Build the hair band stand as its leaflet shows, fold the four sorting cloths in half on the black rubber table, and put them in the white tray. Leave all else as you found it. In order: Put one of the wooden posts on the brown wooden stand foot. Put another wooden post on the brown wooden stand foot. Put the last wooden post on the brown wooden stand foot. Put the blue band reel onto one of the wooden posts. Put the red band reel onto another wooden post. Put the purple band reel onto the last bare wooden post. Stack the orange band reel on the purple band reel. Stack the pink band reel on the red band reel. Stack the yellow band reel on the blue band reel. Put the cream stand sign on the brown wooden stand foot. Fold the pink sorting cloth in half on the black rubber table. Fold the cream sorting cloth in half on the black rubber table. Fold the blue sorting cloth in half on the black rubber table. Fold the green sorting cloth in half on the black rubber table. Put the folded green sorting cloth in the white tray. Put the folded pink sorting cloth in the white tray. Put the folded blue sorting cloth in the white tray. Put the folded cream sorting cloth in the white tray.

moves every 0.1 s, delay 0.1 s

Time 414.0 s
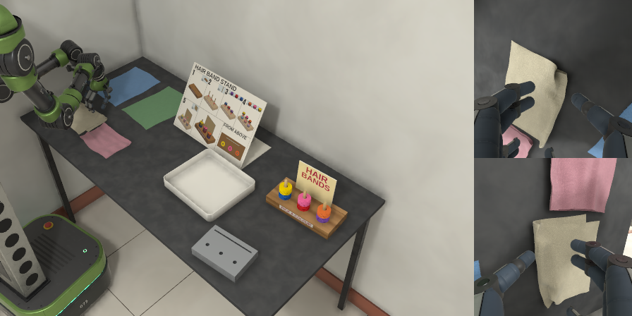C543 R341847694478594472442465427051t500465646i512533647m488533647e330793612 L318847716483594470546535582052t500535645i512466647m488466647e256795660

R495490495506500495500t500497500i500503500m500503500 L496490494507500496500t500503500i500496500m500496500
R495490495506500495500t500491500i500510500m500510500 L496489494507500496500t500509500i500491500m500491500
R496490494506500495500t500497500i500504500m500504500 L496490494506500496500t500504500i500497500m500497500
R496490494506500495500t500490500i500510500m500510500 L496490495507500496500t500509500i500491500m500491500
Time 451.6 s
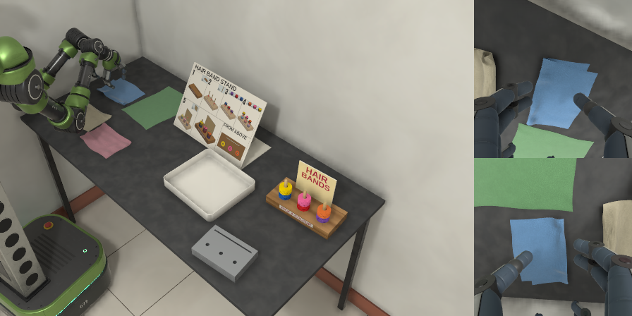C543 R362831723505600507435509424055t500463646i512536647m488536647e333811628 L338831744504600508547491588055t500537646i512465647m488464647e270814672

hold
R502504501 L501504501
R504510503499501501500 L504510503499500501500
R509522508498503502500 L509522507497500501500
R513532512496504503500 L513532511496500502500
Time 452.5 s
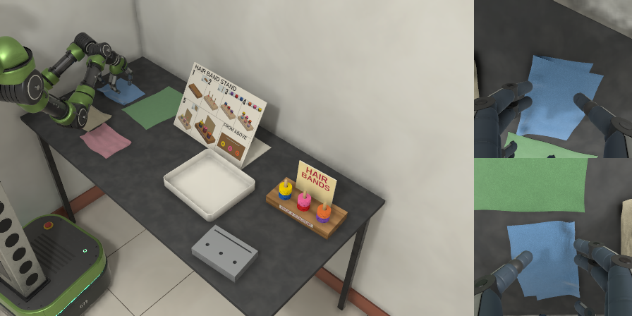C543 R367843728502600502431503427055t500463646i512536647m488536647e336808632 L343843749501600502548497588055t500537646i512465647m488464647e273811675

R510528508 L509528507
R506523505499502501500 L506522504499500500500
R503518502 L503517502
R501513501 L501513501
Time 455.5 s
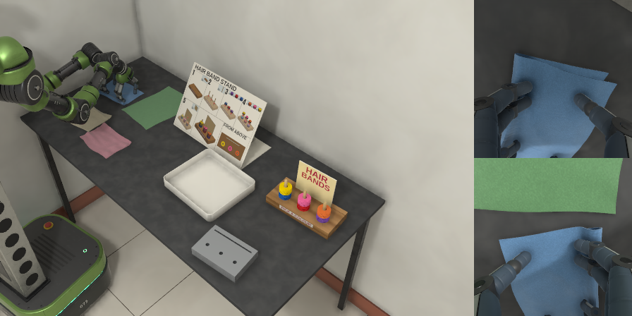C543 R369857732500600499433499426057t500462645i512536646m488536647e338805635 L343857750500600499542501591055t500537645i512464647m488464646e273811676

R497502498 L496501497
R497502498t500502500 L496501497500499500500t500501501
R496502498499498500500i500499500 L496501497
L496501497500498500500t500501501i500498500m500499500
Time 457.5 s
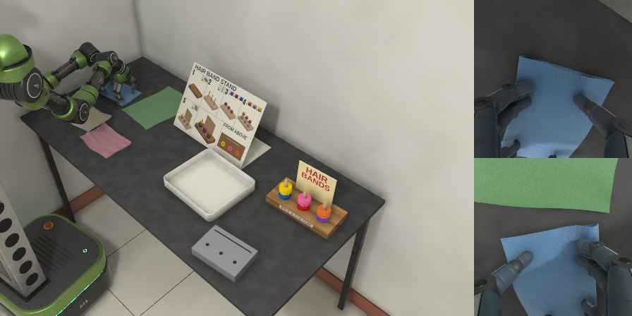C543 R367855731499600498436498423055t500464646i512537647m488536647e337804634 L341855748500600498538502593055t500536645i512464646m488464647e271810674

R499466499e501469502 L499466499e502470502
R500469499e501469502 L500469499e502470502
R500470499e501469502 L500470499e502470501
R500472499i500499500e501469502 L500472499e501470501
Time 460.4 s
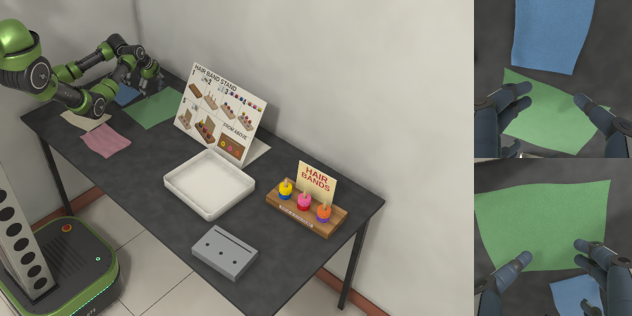C543 R403837711499600499426498432056t500463646i512536647m488536647e359785619 L380837731499600498551502586056t500537645i512464646m488464647e300791668

hold
hold
hold
R502502497 L503502497500502500500
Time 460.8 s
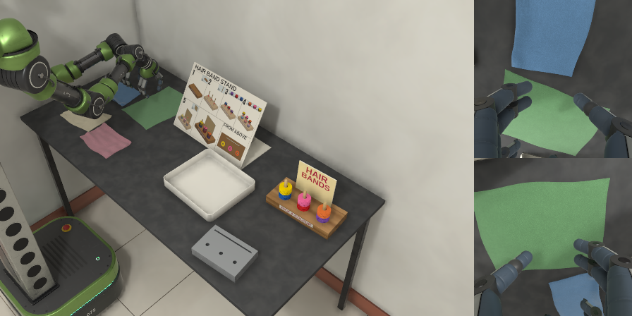C543 R403837711499600499426498432056t500463646i512536647m488536647e359785619 L379837732499600498551502586056t500537645i512464646m488464647e300791668

R505506495 L506506495500504500500
R511515490 L514514492500508500500
R518523486 L522521489500512500500
R522528483500500501500 L528527486500515500500
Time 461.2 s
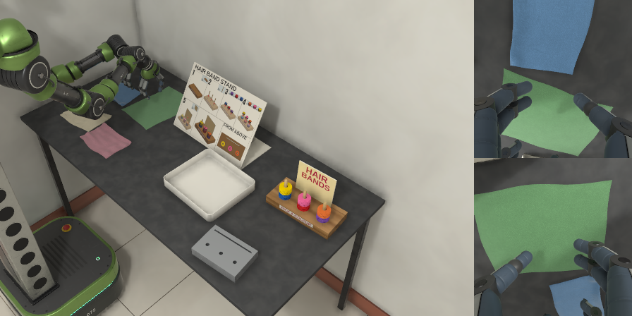C543 R404838710499600499426498432056t500463646i512536647m488536647e360785618 L381838731499600498554502584056t500537645i512464646m488464647e301791668

R524530482 L530528485500516500500
R521527484499500501500 L527527486500516500500
R517524487 L523523488500515500500
R512519490 L516520491
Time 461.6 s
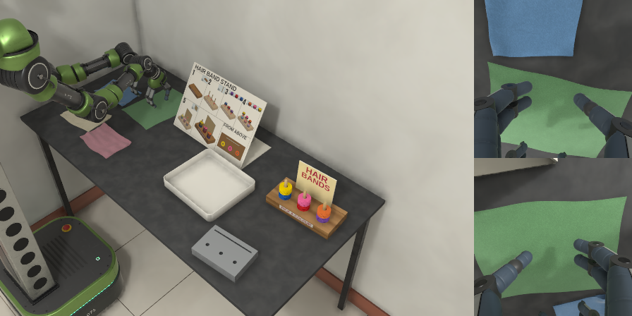C543 R411848705498600498426497432056t500463646i512536647m488536647e362786616 L390847726498600498567503574056t500537645i512464646m488464647e306788669

R508517493 L511517494500506500500
R504515495 L506516496
R502514497 L503515497
R501513498 L501513498
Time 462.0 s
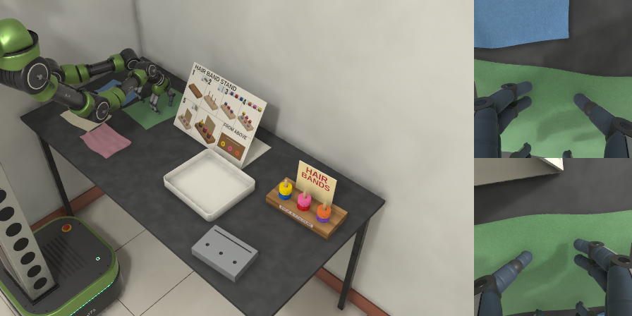C543 R415854703497600498426497432056t500463646i512536647m488536647e364786615 L395853724497600498573503568056t500537645i512464646m488464647e309785670

R500511499 L500512499
R500509499 L499509499
R499506499 L499506499
Ri500500499 L499505499
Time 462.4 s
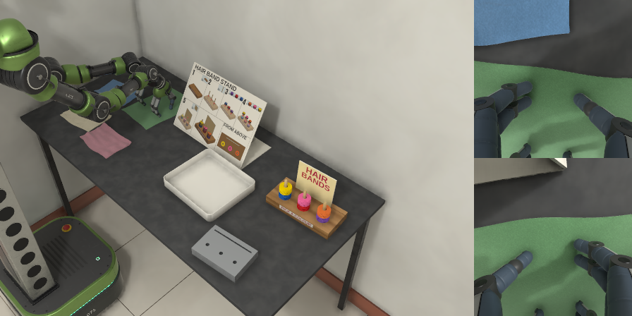C543 R415857702498600498426497432055t500464645i512536647m488536647e364786616 L395857724498600498574503568055t500536645i512464646m488464647e310784670

Lt500501501
L499504499
Rt500498500 Lm500501499
Lt500502501
Lt500503501
Rt500499501m500499500 Lt500500501
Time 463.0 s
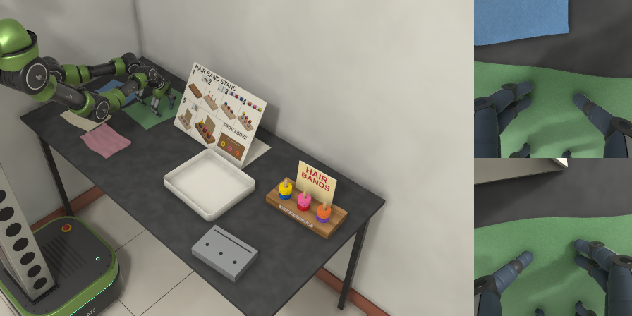C543 R415857702499600499426498432055t500464645i512536646m488536647e364786616 L395857724499600499573502568054t500535645i512464646m488464646e310784670

R499504499t500506500i500495500m500495499 L499504499t500501500i500501500m500501500
R500504500t500513498i500490499m500489498 Lt500499500i500503500m500503500
R500504500t500524494i500481496m500481496 L500504500498500501500t500490498i500508499m500507499
R500504499t500531490i500477494m500477494 L500504500t500479495i500516497m500516497
R499503499t500524493i500483496m500483496 L499504500t500467488i500525493m500525493
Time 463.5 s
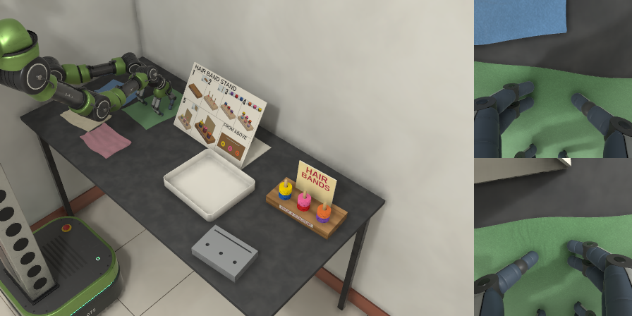C543 R416858703499600499426498432029t500477642i512523644m488523644e365785616 L396858725499600499573502568046t500532644i512468646m488469646e311784670

R500501500t500511497i500490498m500491498 L499503500t500471489i500526493m500523494
R501499501t500496503i500501502m500502502 L501501502t500485495i500521496m500514497
R502499501500499501500t500486507i500508504m500509504 L502499502t500497501i500508499m500505500
R501499501t500479508i500515505m500516505 Lt500505505i500499502m500498502
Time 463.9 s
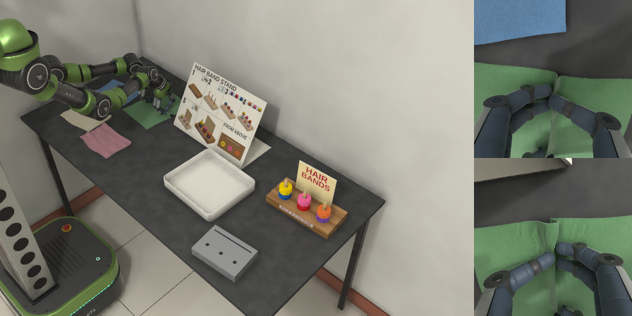C543 R416859703498600498426497432004t500491639i512513643m488512642e365784617 L396859725498600498573503568000t500503636i512490641m488490641e312783671

R501500500t500485505i500512504m500512504 L501499501t500514508i500492504m500492504
R501501500t500485504i500513503m500512503 L501500501500500501500t500522508i500485504m500485504
Rt500488503i500508502m500507502 Lt500516506i500487504m500489504
R502503501499500500500t500488503 L501501501t500516504i500487503m500489503
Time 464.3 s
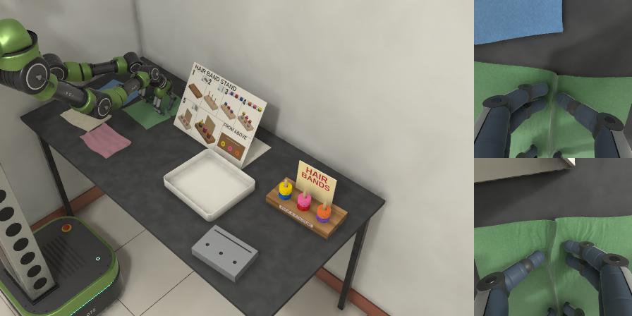C543 R417858704497600498427497432028t500479644i512524646m488525647e366784618 L397858725497600498573503568015t500515642i512483645m488481645e313781672

Rt500493502i500502500m500502500 L501502501m500494502
R502504501t500503500i500495499m500494499 L501503502t500513503i500494502
R502504501t500511497i500488497m500488497 L501503502499500500500t500512503
Rt500517494i500482495m500482495 Li500498501
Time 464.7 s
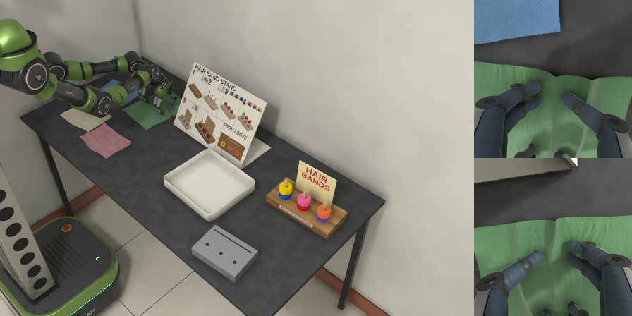C543 R417858704497600498427497432029t500479644i512525646m488525647e367782619 L397858726497600498573504568029t500521644i512474647m488475647e314780673

Lt500512503i500499501
Rt500507499i500494499m500493499 L499504500m500501500
Rt500499502i500500501m500498501 Lt500513503i500501500m500502499
Rt500495504i500503503m500501502 Lt500513503i500502500
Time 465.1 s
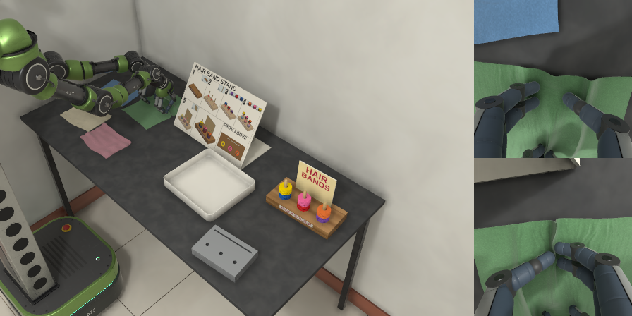C543 R417858704497600497427496432001t500493640i512511643m488512643e367782619 L397857726497600497573504568030t500522644i512474647m488475647e314780673

Li500502500m500502500
Rt500496503m500502502 Lt500514503i500503500
Rt500496502i500503501 Lt500510503
Rt500495502i500503501m500502501 Lt500502501i500504499m500502500
Rt500493502i500504501m500504501 Lt500492498i500510497m500508498
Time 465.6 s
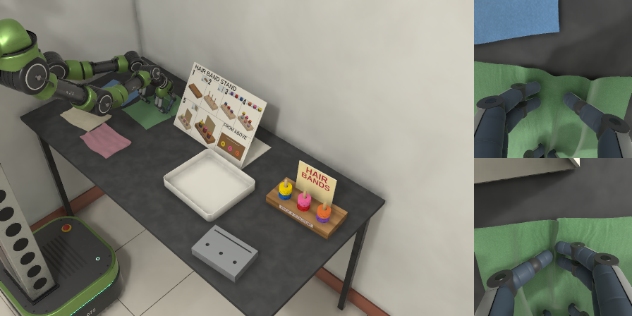C543 R418858704497600497427496432005t500491643i512512645m488512645e367782620 L397857726497600497573504568029t500522645i512474647m488477647e314780673

Rt500491503i500505502m500505502 Lt500484494i500517495m500514495
Lt500481492i500518494m500516494
Rt500490503i500505502m500505502 Lt500484494i500512496m500511496
R498502498t500490504m500505502 Lt500496500i500506499m500504500
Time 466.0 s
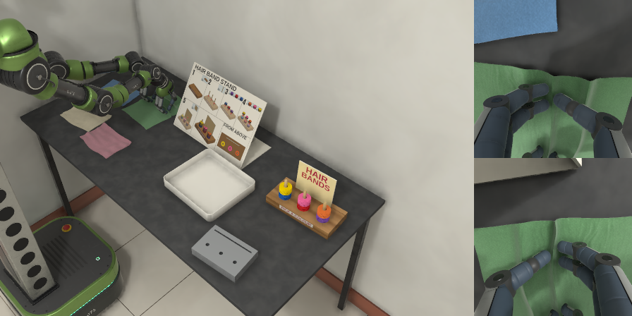C543 R418858705497600497427496432009t500488643i512514646m488514646e367782619 L398858726497600497573504568000t500506639i512489643m488490642e314779673

Ri500504502m500504502 Lt500502503i500501501m500499502
Rt500490504 Lt500504503i500500501m500498502
Rt500493503i500501501m500501501 L499500499t500507503i500497502m500496502
Rt500501500i500497499m500496499 Lt500509504i500495503m500494503
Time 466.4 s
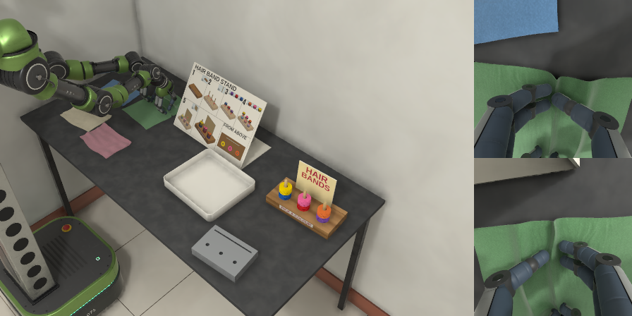C543 R418858704497600497427496432013t500486644i512516647m488516647e367782619 L397858726497600497573504568001t500508641i512490644m488490644e314779673

R499503499t500509497i500491497m500490497 L499500499t500509504i500494503m500494503
Rt500513494i500487495m500487495 Lt500509504i500494503m500494503
Rt500511495i500490496m500490496 Lt500509503i500494502m500494502
Rt500505499i500496499m500496499 Lt500510504i500494502
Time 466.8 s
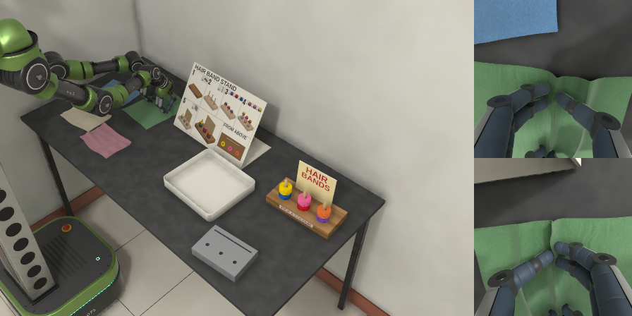C543 R418858704497600497427496432000t500493642i512508644m488509644e367782619 L398858726497600497573504568008t500512644i512487646m488487646e314780673

Rt500500501i500500501m500499500 Lt500510504i500494502m500495502
Rt500499501i500501501m500500501 Lt500507503i500497501m500498501
Rt500501500i500499500m500498500 Lt500499500i500503499m500504499
Rt500500501i500500501m500499501 Lt500491497i500510497m500510497
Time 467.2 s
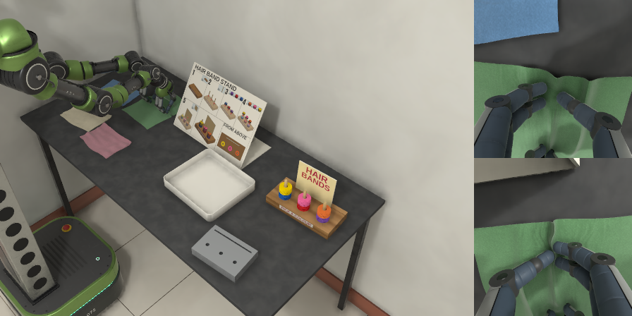C543 R417858704497600497427496432000t500493643i512509645m488509645e367782619 L397857726497600497573504568013t500514645i512483647m488484647e314780673

Rt500498502i500501501m500500501 Lt500487494i500513495m500513495
Rm500501501 Li500510496
R499501499 Lt500495499i500505499m500504499
Rt500497501 Lt500499500i500503500m500502500
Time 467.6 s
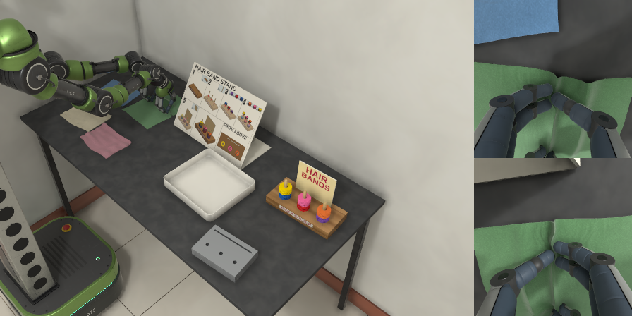C543 R418858704497600497427496432000t500493643i512509645m488509645e367782619 L397858726497600497573504568000t500506642i512491644m488492644e314780673

Ri500501501 Lt500494497i500506498m500506498
Rt500496502m500501501 Lt500492496i500508497m500508497
Rt500500501i500499500m500499500 Lt500487494i500512496m500511496
R499500499t500507497i500494498m500494498 L499500500i500512495m500511495
Rt500513493i500489495m500488495
Lt500487493i500513495m500511495
Rt500515492i500488494m500487494
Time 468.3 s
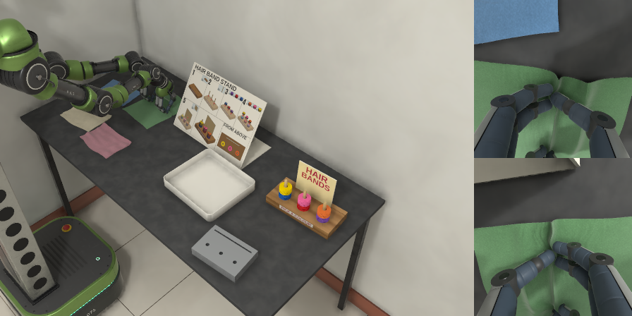C543 R418858704497600497427496432000t500494643i512508645m488508645e367782619 L397858726497600497573504568000t500505642i512491645m488493644e314780673

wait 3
R500498499 L499499500
R500496499 L499496500
R500491499 L499492500501500500500
R499487499501501499500i500488495 L499487499501500499500
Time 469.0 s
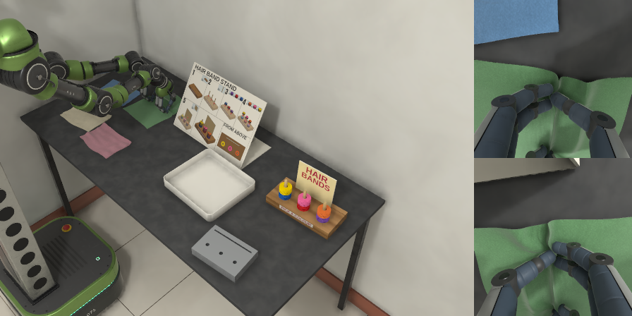C543 R417858705497600497427496432000t500495643i512507645m488508645e367782619 L397858726497600497573504568000t500505642i512492645m488493644e314780673

R499483498 L498483499502500499500
R499480498 L498480498
R499478498501500499500 L498478498502500499500
R499477498501500498500 L498477499
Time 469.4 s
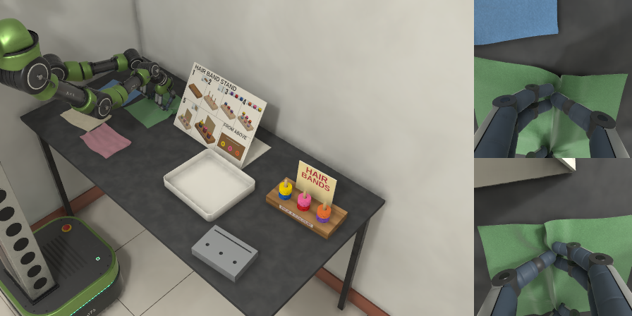C543 R417853704498600498426497432000t500495643i512507645m488507645e366784617 L397853726498600498573503568000t500506642i512492645m488493644e312782671

R499475497501500498500 L498475499501500498500
R498473497502500498500 L498472498501500498500
R498470497 L497470498502500498500
R498469497 L497470498
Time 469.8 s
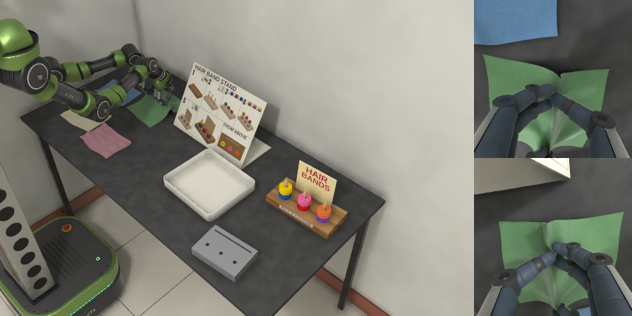C543 R417846704500600499426499432000t500495643i512507645m488507645e365786615 L397846726500600500574501568000t500505642i512493645m488493644e310784670

R498469497501500499500 L497469498502500499500
R498469497501500498500 L498469498
R498469497 L497469498501500498500
R498469497502500498500 L497469498501500498500
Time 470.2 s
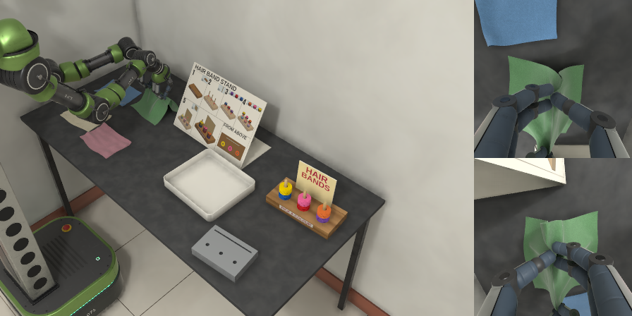C543 R417836704501600501426501432000t500495643i512507645m488507645e364787614 L397837725501600502574498568000t500505642i512493645m488493644e308786669

R498468498 L497469498
R498470498 L497470498501500499500
R498475498501500499500 L498475498501500499500
R499481498 L498481498
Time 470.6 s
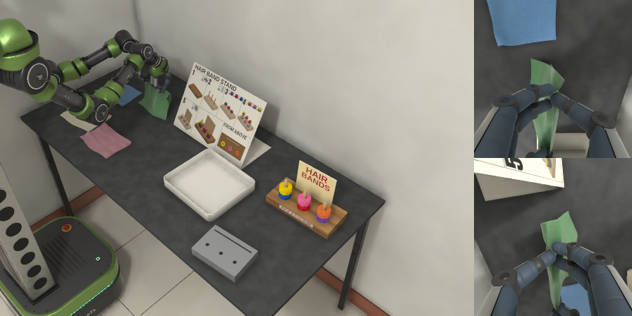C543 R416827703503600503427504432000t500495643i512507645m488507645e363787614 L396827725503600503574496568000t500505642i512493645m488493644e308786668

hold
hold
hold
hold
